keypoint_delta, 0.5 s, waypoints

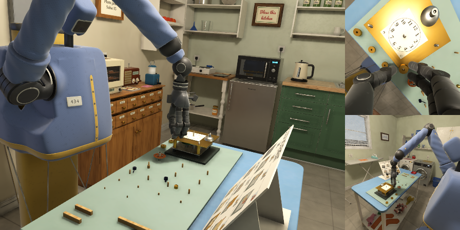R 42 366 1078, -1 100 -1, 39 0 -92, 26, tips 0 -25 177, 15 24 178, -15 24 178. Base. Camera 472, 2 26 96, 100 -8 0

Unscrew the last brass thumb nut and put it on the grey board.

R502500500547501502454500502t500500500i500501500m500500500 B500500500
